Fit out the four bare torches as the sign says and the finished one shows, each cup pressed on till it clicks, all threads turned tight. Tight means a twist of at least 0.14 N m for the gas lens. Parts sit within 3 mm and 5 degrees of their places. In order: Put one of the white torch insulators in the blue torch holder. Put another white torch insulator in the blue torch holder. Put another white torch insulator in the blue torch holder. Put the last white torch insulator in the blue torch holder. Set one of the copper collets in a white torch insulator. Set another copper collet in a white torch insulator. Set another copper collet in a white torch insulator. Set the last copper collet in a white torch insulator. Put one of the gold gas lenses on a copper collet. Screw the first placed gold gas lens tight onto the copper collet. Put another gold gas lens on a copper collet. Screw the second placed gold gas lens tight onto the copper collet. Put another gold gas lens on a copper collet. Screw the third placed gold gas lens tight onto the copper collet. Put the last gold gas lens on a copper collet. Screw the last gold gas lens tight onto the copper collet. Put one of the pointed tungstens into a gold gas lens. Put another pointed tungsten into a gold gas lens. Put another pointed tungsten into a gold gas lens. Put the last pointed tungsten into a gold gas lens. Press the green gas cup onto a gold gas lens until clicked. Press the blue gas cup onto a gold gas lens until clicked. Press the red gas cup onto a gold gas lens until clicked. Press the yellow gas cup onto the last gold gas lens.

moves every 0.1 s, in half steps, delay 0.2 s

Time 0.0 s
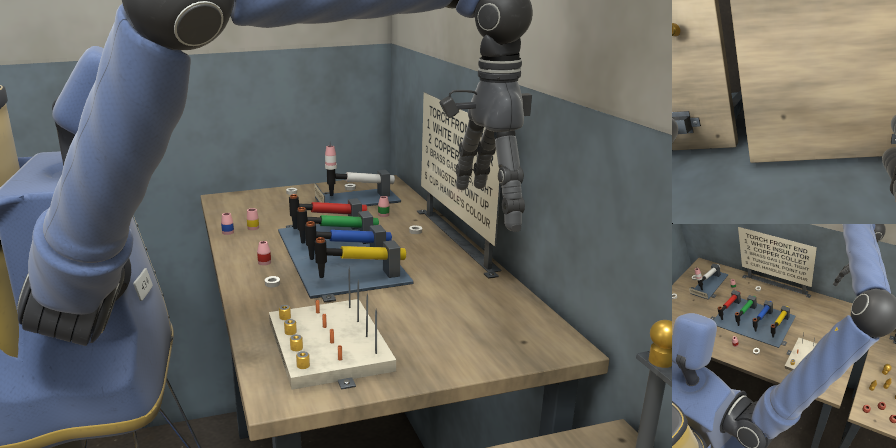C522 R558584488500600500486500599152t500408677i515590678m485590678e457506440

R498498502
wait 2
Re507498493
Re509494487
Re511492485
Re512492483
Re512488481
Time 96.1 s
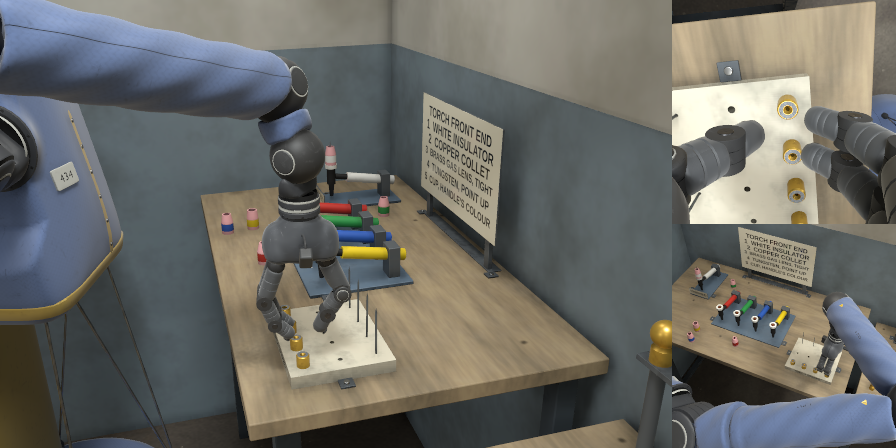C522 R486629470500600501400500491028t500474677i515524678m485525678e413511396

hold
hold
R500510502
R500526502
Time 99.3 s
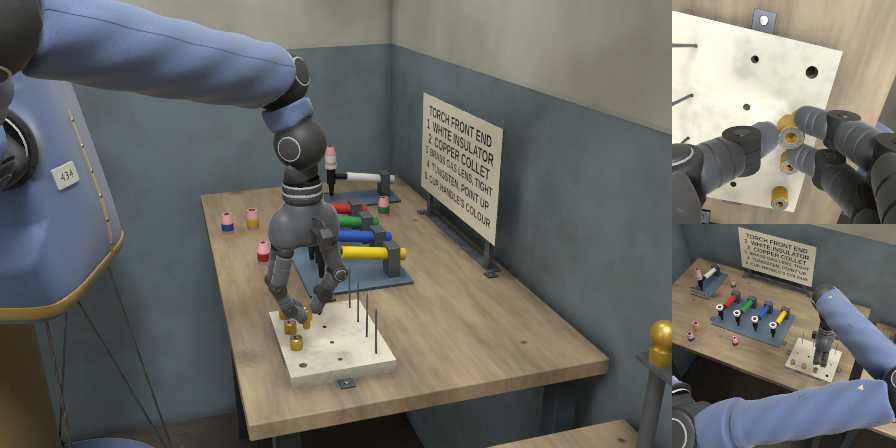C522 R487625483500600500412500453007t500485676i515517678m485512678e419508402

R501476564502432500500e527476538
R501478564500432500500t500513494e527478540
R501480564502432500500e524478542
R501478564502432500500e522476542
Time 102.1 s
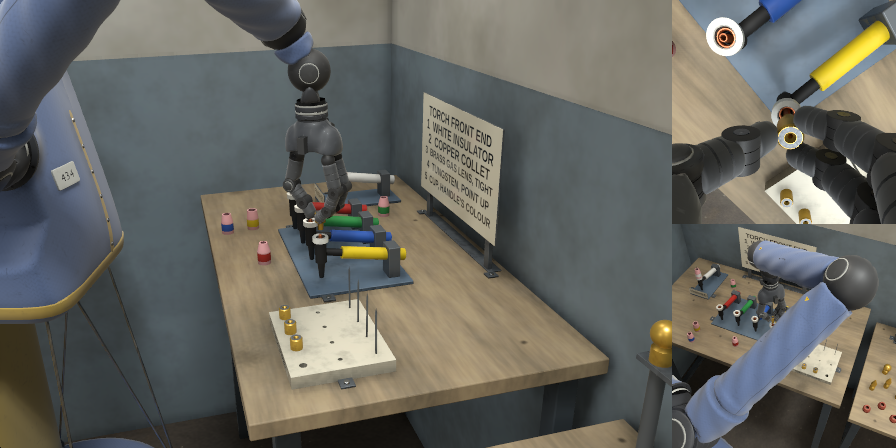C522 R489612547503600499590497457007t500485677i515516677m485513678e443481456

R498518504
R498512502
Re502502500
Rt500511495i500490496m500492497
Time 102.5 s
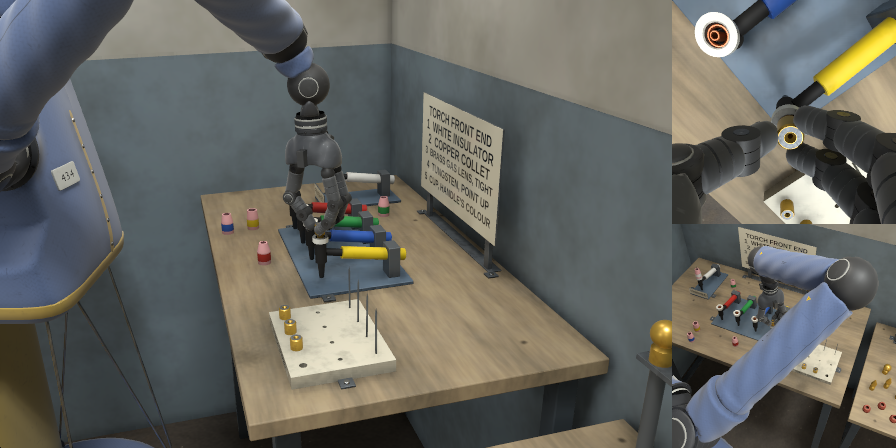C522 R489617547503600499590497457007t500485677i515516677m485513678e446484457

R498500504t500512494i500489496m500491496
Rt500513494i500488496m500490496
hold
R502498502502510504500
R504496502503526506500i500488495
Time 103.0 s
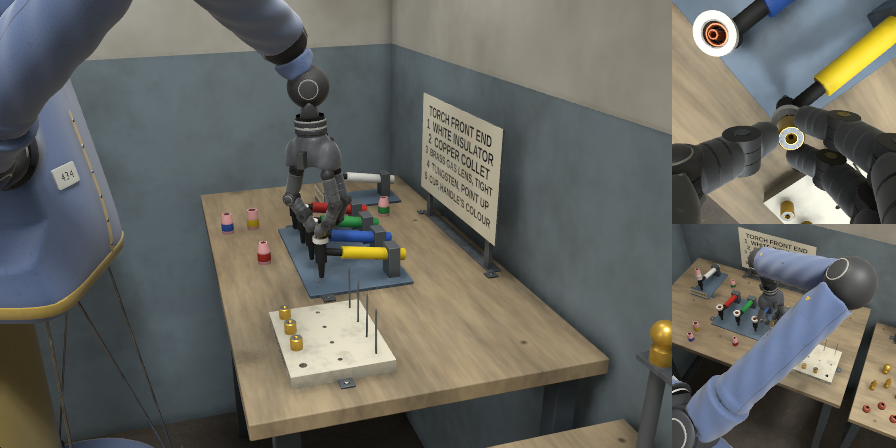C522 R489617547503600499590497457006t500486676i515516677m485513678e446484457

R504496504504556504500
R502496504502584502500e513524487
R502496504500598500500
R502496504500602500500
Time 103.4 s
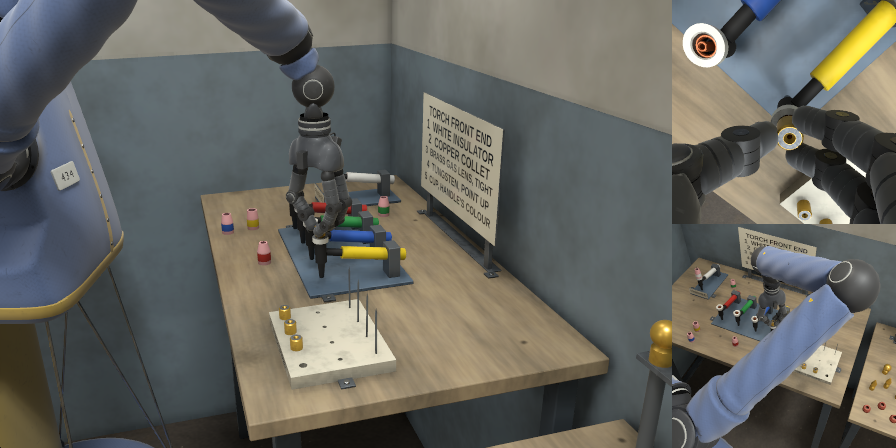C522 R489617547500600500579500439007t500485676i515515677m485513678e447486455

R502496504500602500500e513524487
R502498502498602500500
R502496502498602500500
R500496500500602498500e511526487
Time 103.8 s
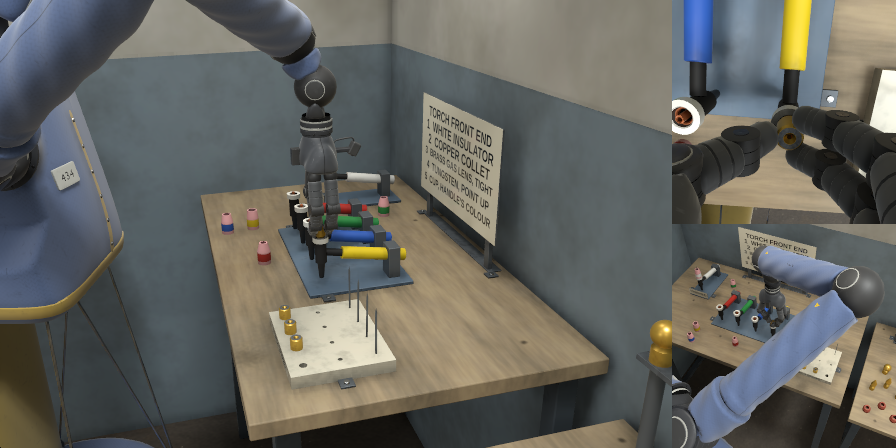C522 R490617548499600501518501402007t500485676i515515677m485512678e450491453

R500498500500600498500
R500496500500600500500e511522491
R498496500498600500500
R498498500498600500500
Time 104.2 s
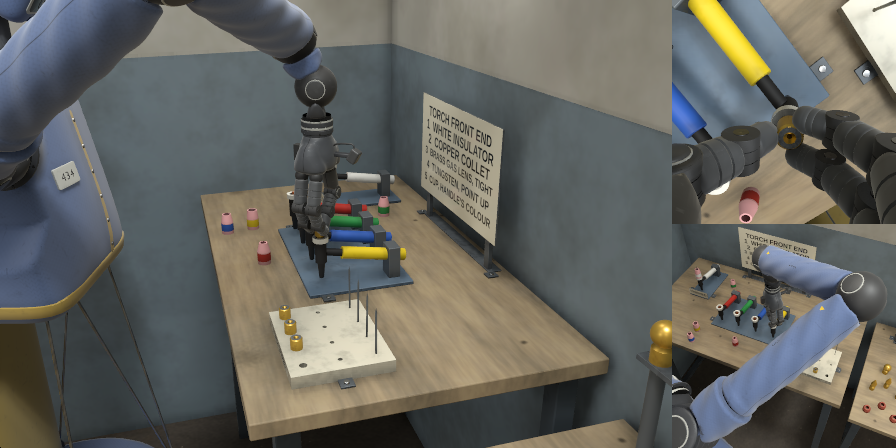C522 R491617548500600501446501416007t500485676i515515677m485512678e452496451

R496498500500600500500e509522489
R496496500500600500500
R494496499498600500500
R494498499498600500500t500515494i500491497m500492497e509520493
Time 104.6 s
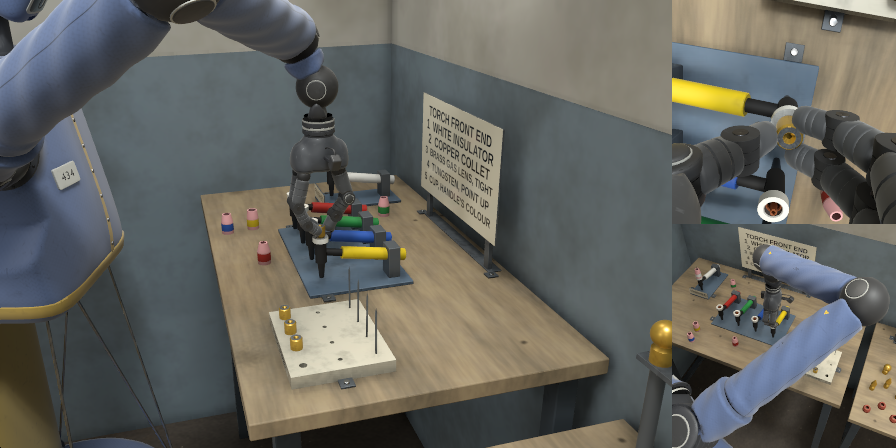C522 R491617547500600501401501483007t500484676i515515677m485512678e454501448

R494498501500600500500
R494496501500598500500e509520493
R494498501500596500500
R494498503500596500500e507518493
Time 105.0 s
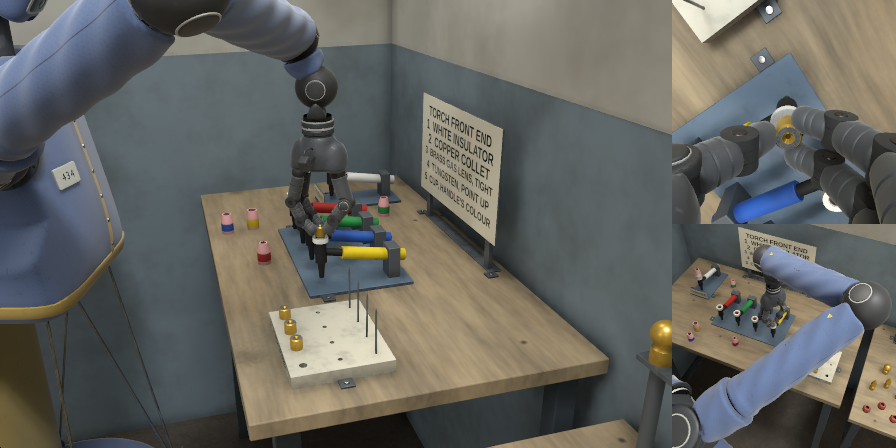C522 R491617546501600500416500554007t500484677i515514677m485511678e456504447

R494498503500596502500
R494498503500596502500
R494498505500596500500e508518497
R492498505498594500500
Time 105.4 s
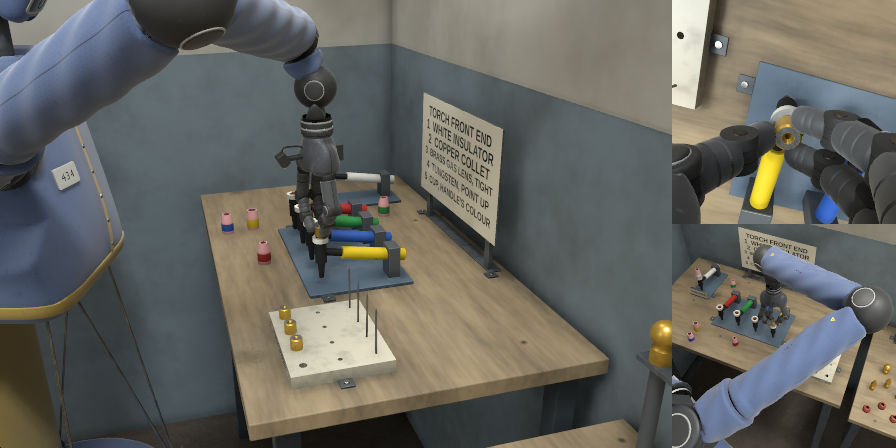C522 R491617546501600500463500593007t500483677i515514677m485511678e457507446

R494498505500592500500e498494504
R494498505500592500500e492482503
R493496507500594500500
R495498508500594500500t500511496i500494498m500494498e504512494
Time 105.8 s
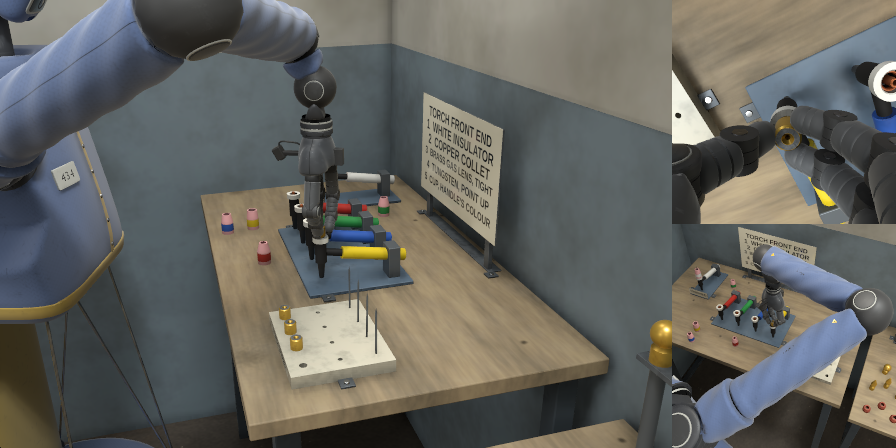C522 R490617546500600500540500592007t500484677i515514677m485512678e457507446

R495498508500594500500t500503499i500499499m500498499e506516495
R495498508500586500500t500499500i500501500m500501500e506518495
R497498506502524500500t500497500i500502500m500502500e503510494
R498498504502450500500t500496499i500504500m500502499
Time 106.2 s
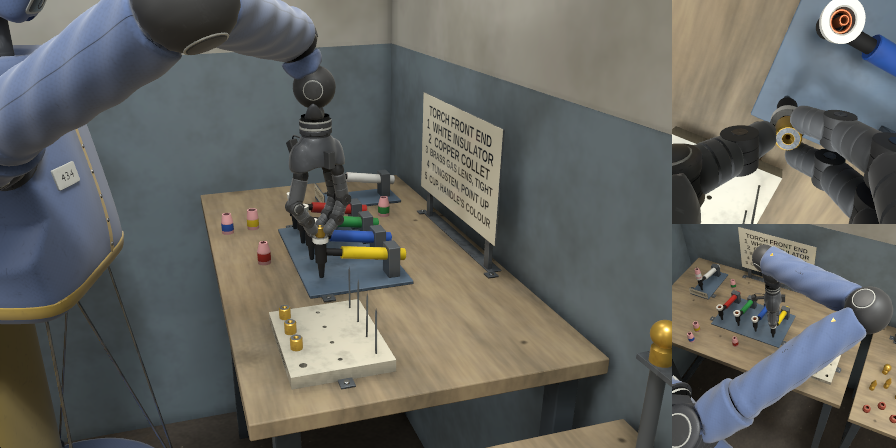C522 R490617546500600499585500552007t500483677i515514677m485512678e458508446

R498498504500410500500t500496500i500506501m500505500e494488499
R498498504500400500500t500493500i500511501m500512500
R498496502500400500500i500507501m500513500e492486501
R500496500500400500500t500496500m500508500
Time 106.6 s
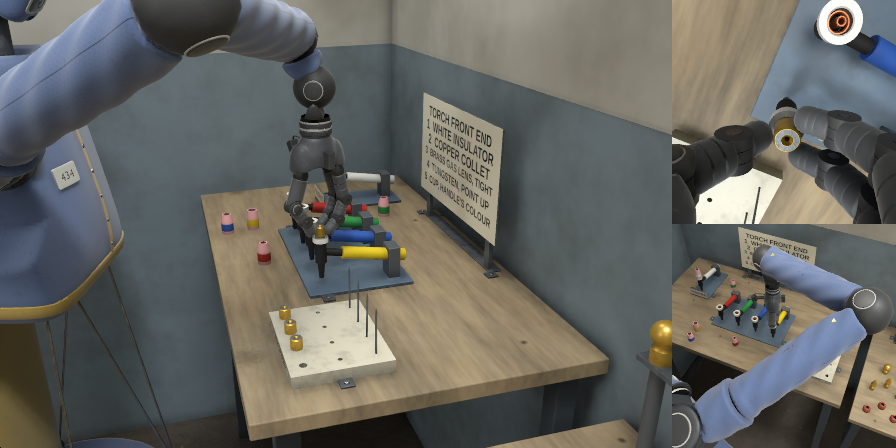C522 R490618547500600500569500572016t500479677i515519677m485517678e457507446

R502496500500402500500m500502500e494486503
R500498502500402502500
R500498502500402500500e494486505
R500498502500402500500m500499500
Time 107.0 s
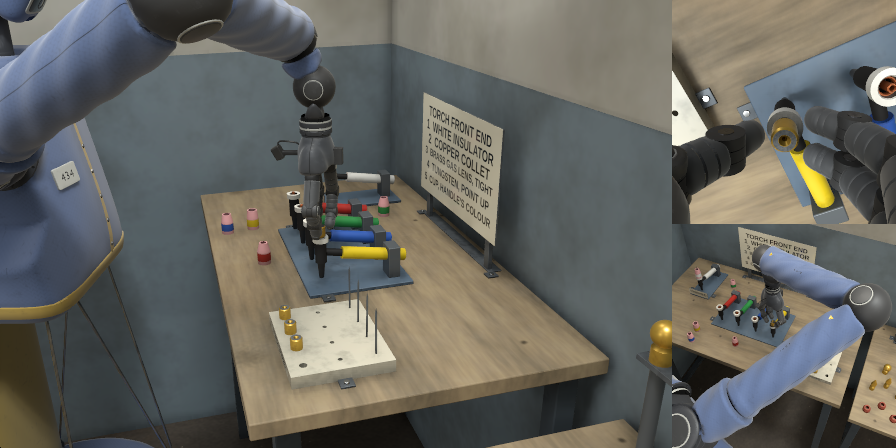C522 R490617546500600500512500599029t500474677i515524678m485526678e456504447

R500496502500402500500e492484505
R500498504500402500500
R500498504500402500500e492484505
R500498504500404500500
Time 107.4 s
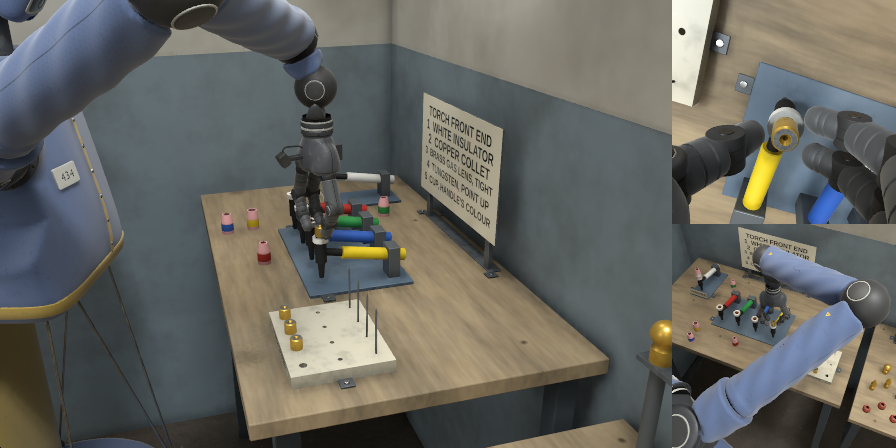C522 R491617546500600500443500582028t500474677i515524678m485525678e454500448

R500496504500404500500e492484505
R498498504500402500500
R498496504500402500500e492484505
R498496504502402500500
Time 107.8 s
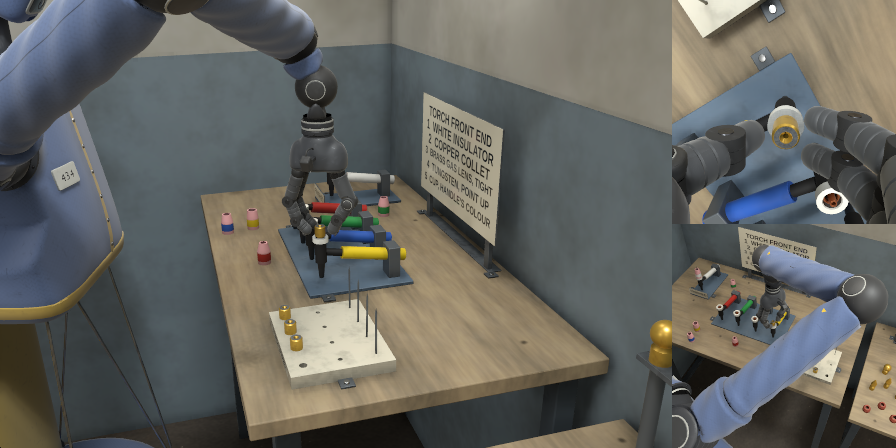C522 R491618547500600500403500524028t500474677i515524678m485525678e453496450

R498498504500402500500e491482507
R498500504500402500500
R498498504500402500500e491480511
R496496504500402500500
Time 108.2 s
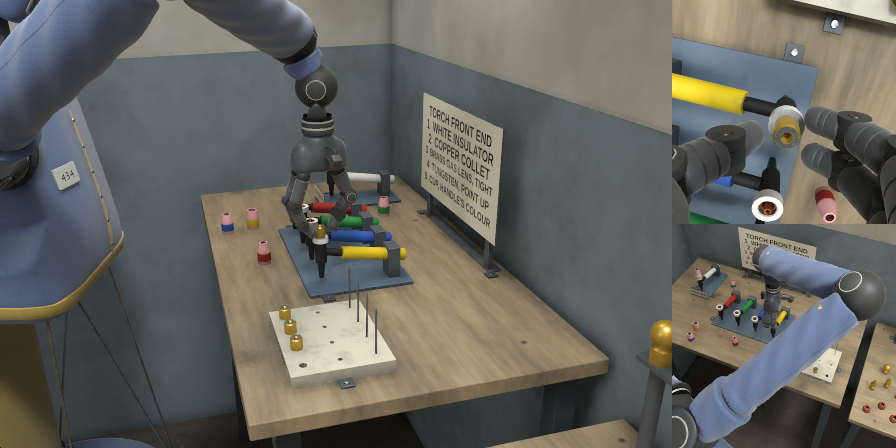C522 R491618547500600500417500445028t500474677i515524678m485525678e450491453

R496496504500404500500
R496498502502404500500e489484507
R496498502502402500500t500501500i500499500
R496496502500402500500t500505500i500495500m500495500
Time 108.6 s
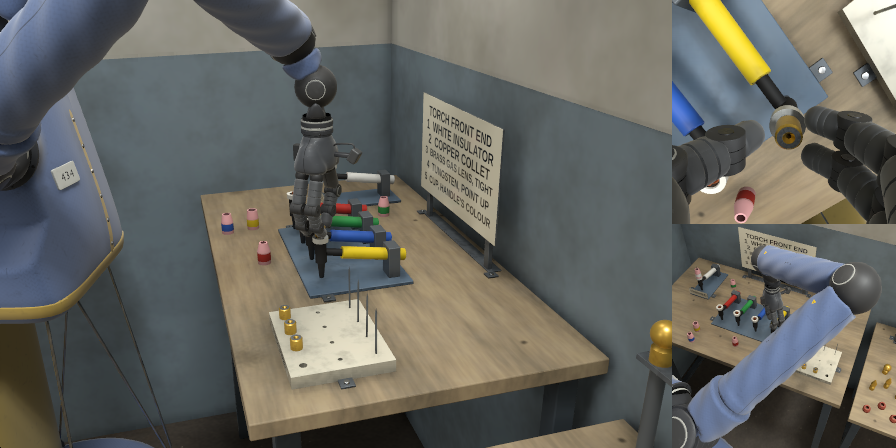C522 R490618548500600500474500404028t500474677i515524678m485525678e448487456

R496496502500402500500e489482513
R496498502500402500500t500505500i500495500
R496498502500402500500t500505500i500495500m500495500e489480513
R498498500500402500500t500505500i500495500m500495500
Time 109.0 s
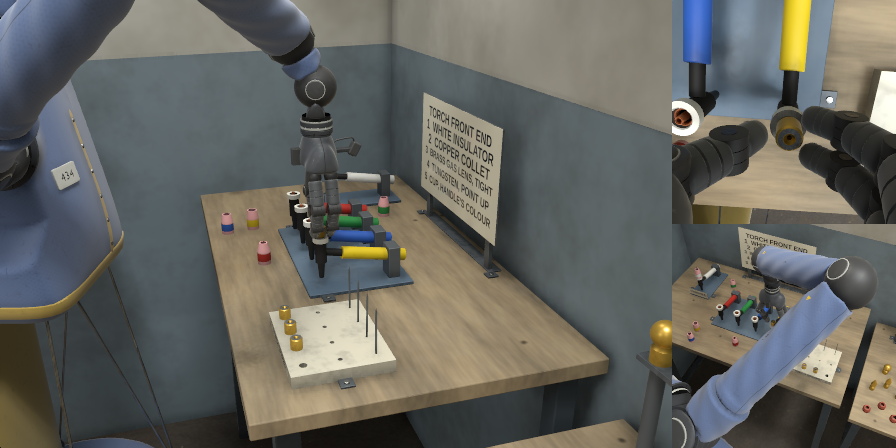C522 R490617547500600500536500407022t500477677i515521678m485522678e446483458

R498496500500402500500t500505500i500495500e487480513
R496498500500404500500t500502500i500495500m500495500
R498496500500432500500t500500499i500495500m500501500
R498498502500470500500t500505498i500497499m500497499
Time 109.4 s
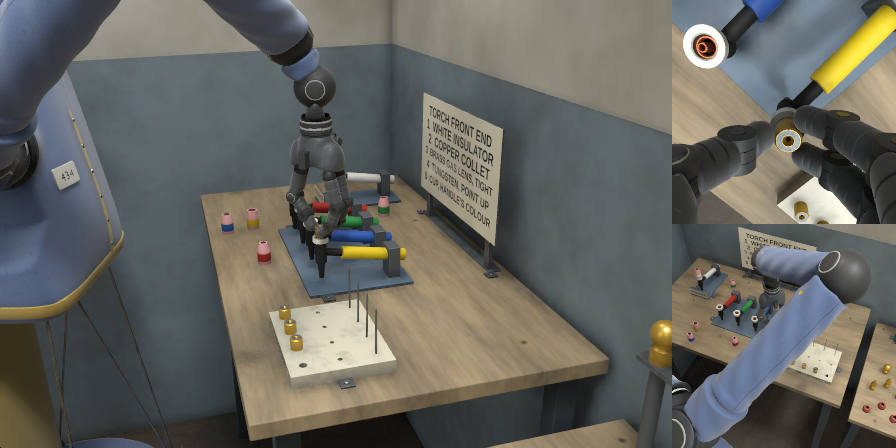C522 R490618547500600500593500463011t500482677i515516678m485516678e442477462

Rt500511496i500494497m500493497
Rt500513495i500493496m500491496
R498496502500502500500t500510496i500494497m500492497
R500496502500530500500t500510496i500494497
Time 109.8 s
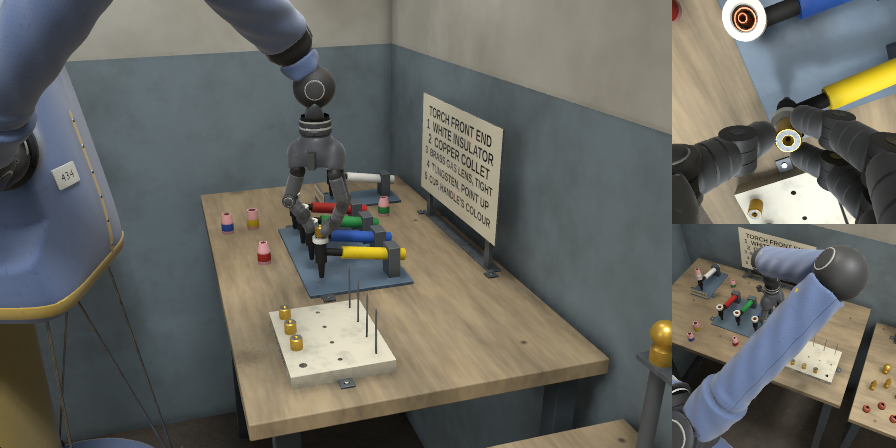C522 R490618547500600500599500484009t500483676i515514678m485516678e442477463

R500496504500568500500e511516489
R500496504500592500500t500511496i500493497m500492497
R500496504500598500500t500512495i500492497m500491497
R500496502500598500500t500513494m500489496e515524483
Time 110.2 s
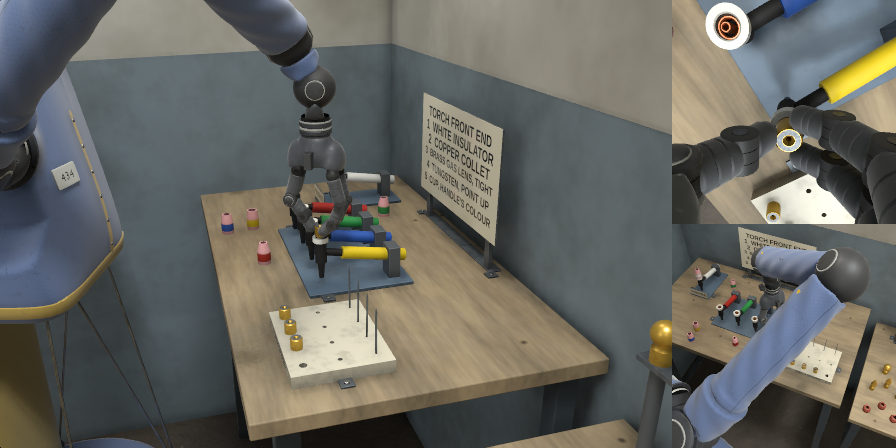C522 R490618547500600500592500461008t500484676i515513677m485516678e443478461

R500496502498596500500t500514494i500491496
R500496502498598500500
R500496502500598498500e512524483
R498496502500598498500
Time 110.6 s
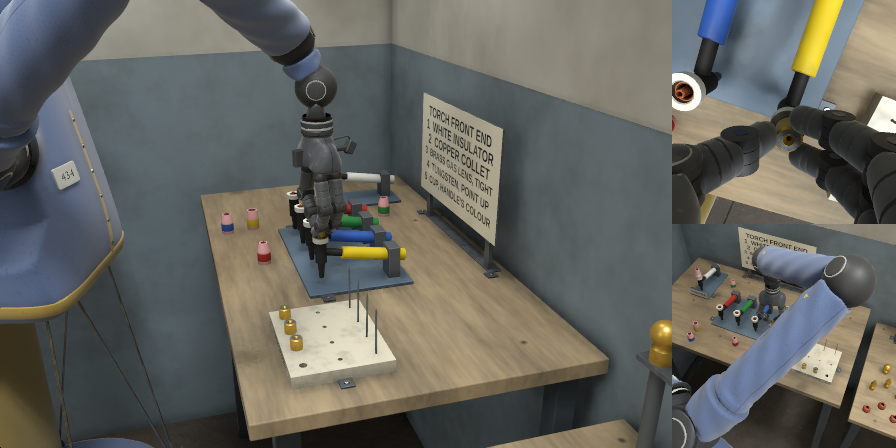C522 R490618547499600500544501410007t500484676i515513677m485515677e446483458

R498496502498598500500
R498496502498598500500e513522489
R498496500500598500500
R496496500500598500500e511522487
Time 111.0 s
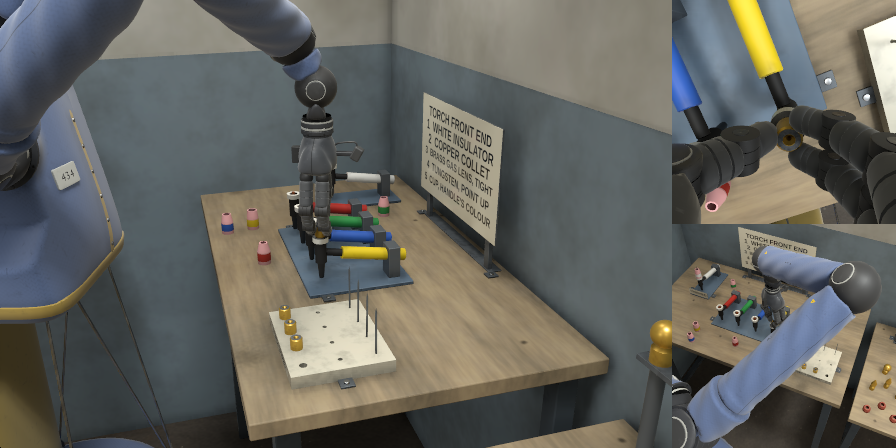C522 R491618547500600500464500407007t500485676i515513677m485515677e449489454

R496496500500598500500
R496496502498598500500
R496496502498596500500e511520493
R496496502500596500500
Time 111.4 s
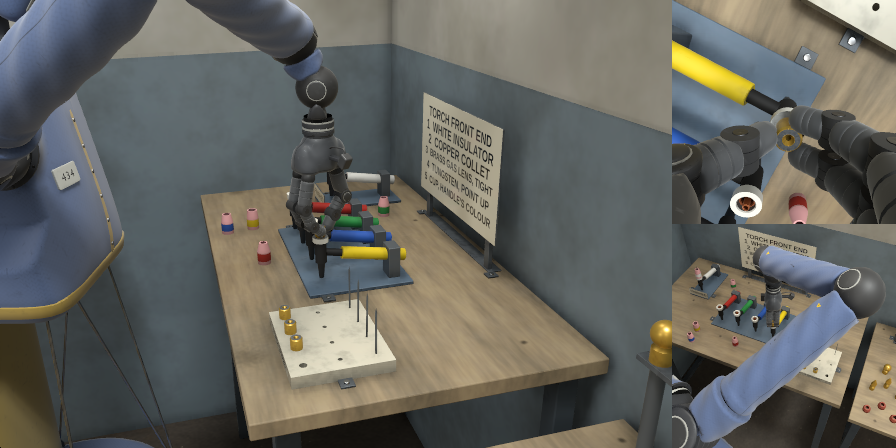C522 R491618547500600501416501446007t500484676i515513677m485514677e450492452

R494496501500598500500e511522491
R494496501500598500500
R496496504500598500500e511520493
R496496504500598502500
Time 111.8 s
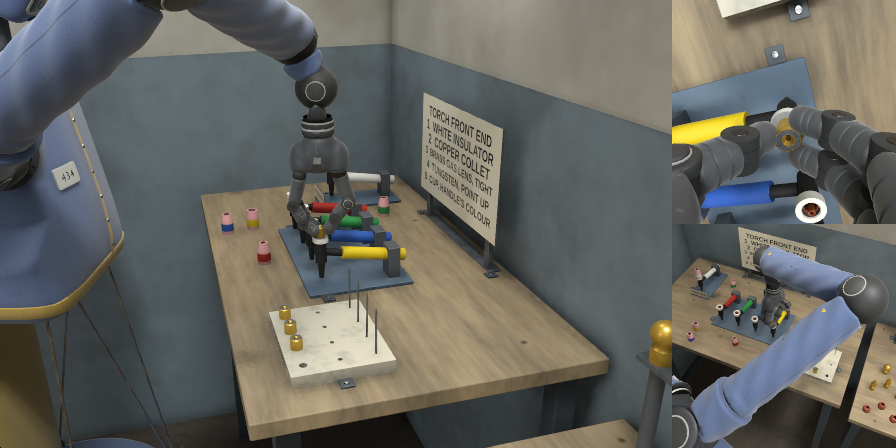C522 R491618546501600500401501516007t500484676i515513677m485514677e452496450

R494496503500598502500e510522495
R494496503498598500500
R494496505498598500500e508518495
R496496506500598500500
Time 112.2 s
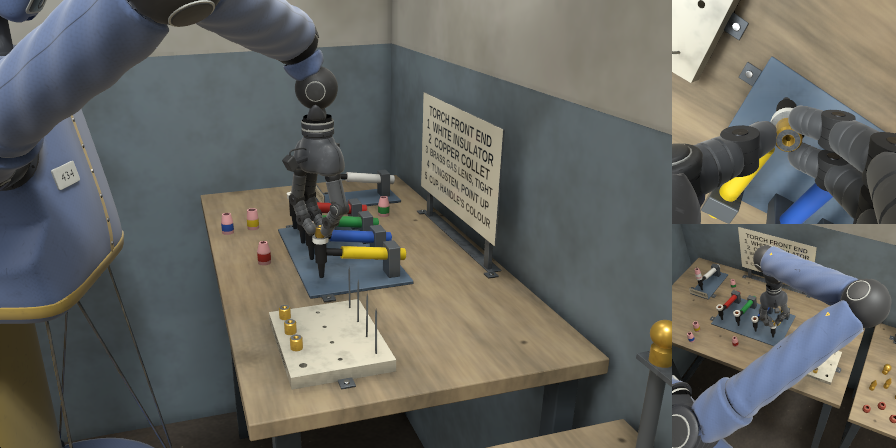C522 R491618546500600500444500583007t500484676i515513677m485514677e455501448

R496496506500596500500e509520493
R496496506500596500500
R496496506500598500500e508520495
R496496506500598500500
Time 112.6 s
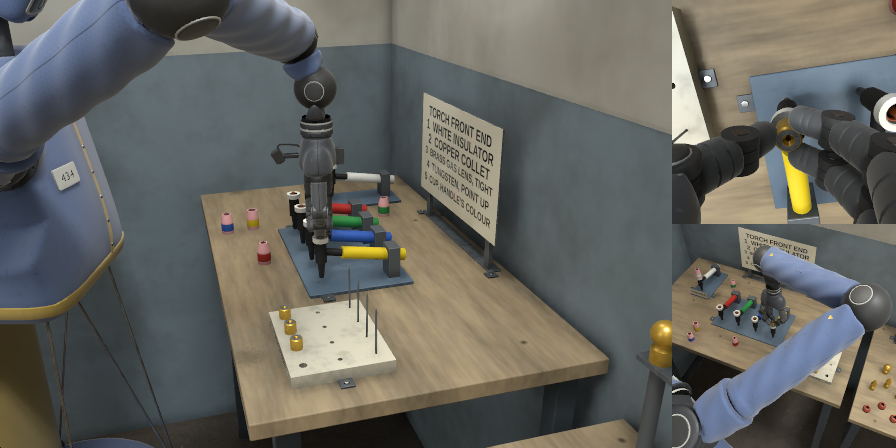C522 R490618546500600500512500599007t500484676i515513677m485514677e456505447

R497496506500598500500t500512495i500493498m500492497e508518495
R497496506500598500500t500505498i500497499m500496499
R497496506500598500500t500499500i500501500m500501500e508520495
R497498506500554500500t500498500i500502500m500502500
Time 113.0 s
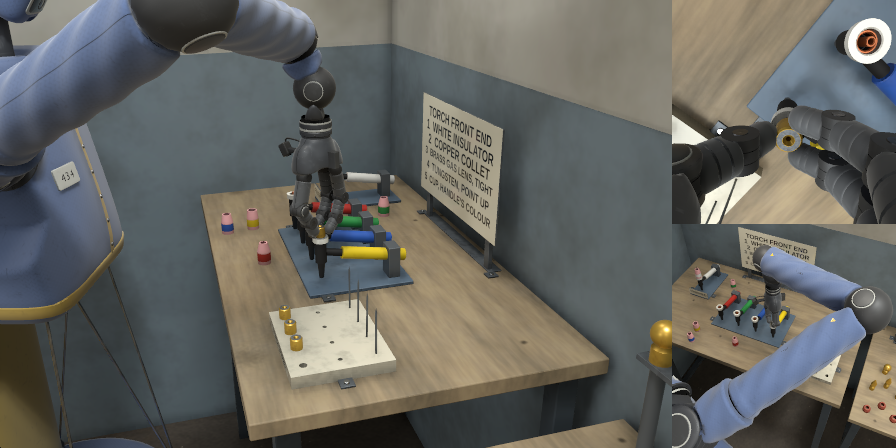C522 R490618546500600500569500572007t500484676i515513677m485514677e457508446

R498496504500478500500t500497500i500503500m500503500
R500496502500422500500t500497500i500504500m500504500e494490501
R500498502500404500500t500492500i500509500m500508500
R500498500500402500500e492484501
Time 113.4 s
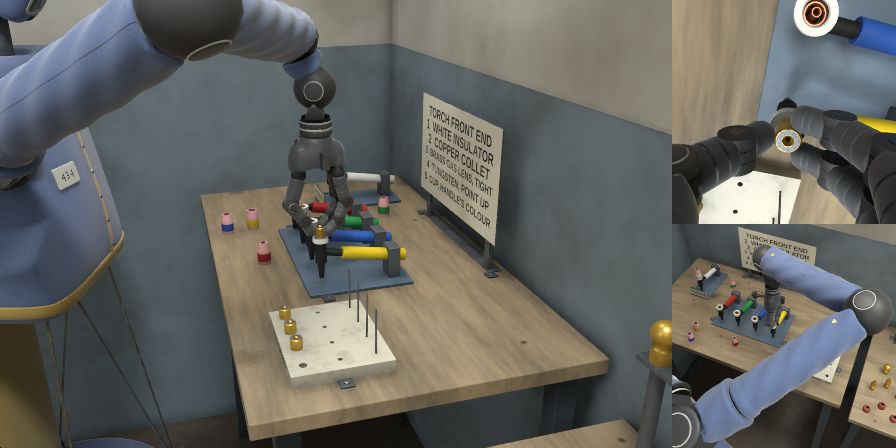C522 R490618546499600500585501553013t500481677i515515678m485517678e458508446

R500498500500402500500m500505500
R500496500500402500500
R500498502500402500500i500502501e494488501
R500498502500402500500
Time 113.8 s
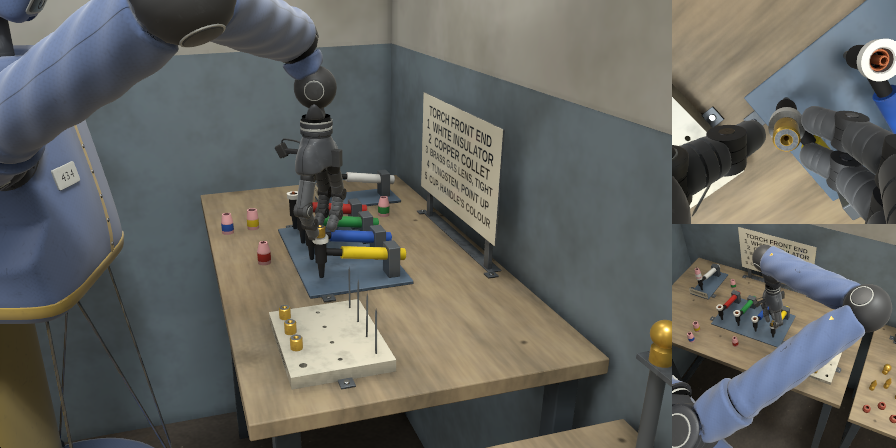C522 R490618546500600500528500596027t500474677i515523678m485524678e456505447

R500498504500402500500e492484503
R500498504500402500500
R500496502500402500500e492484503
R500498502500402500500
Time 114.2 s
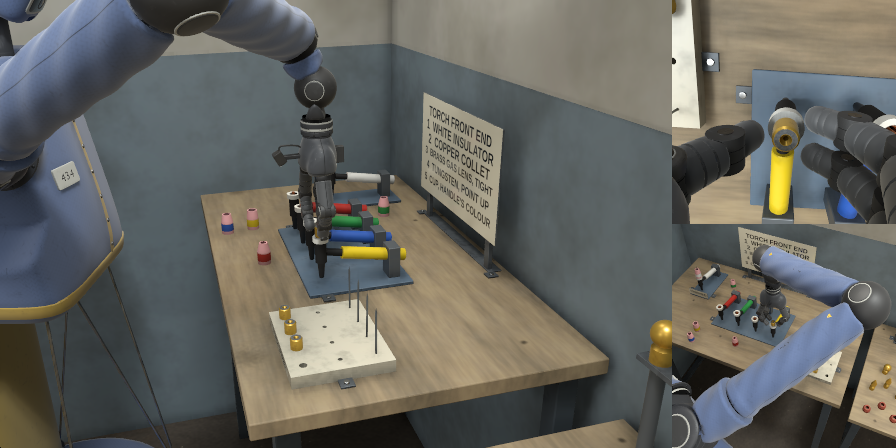C522 R491618546500600500457500590028t500474677i515525678m485524678e455501448

R500498504500402500500e494484505
R500496504500402500500
R498496504500402500500e492484505
R498498504500404500500
